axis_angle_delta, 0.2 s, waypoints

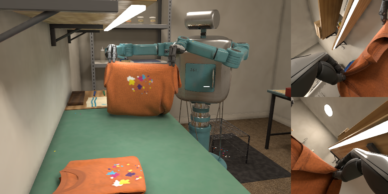R 714 -344 308, 73 36 -58, 52 26 82, 0, tips 17 36 125, 23 51 126, 3 49 125. L 623 -69 296, 60 4 -80, -80 -4 -60, 0, tips 15 -37 125, 21 -52 126, 5 -49 125. Base. Camera 1740 232 414, -90 -35 -24, -36 93 0

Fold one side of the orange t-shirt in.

right position: 1.5 0.2 -1.2; rotation: -0.58 0.81 0.00 2.1; thumb: 0.3 3.3 -1.5; index: -0.4 -2.1 -1.0; middle: 0.2 -0.9 -0.5
left position: 1.4 0.2 -1.1; rotation: -0.57 0.80 0.19 0.8; thumb: 0.4 -3.1 -1.5; index: -0.1 2.1 -1.0; middle: 0.0 1.0 -0.6
base: 0.0 0.0 0.0
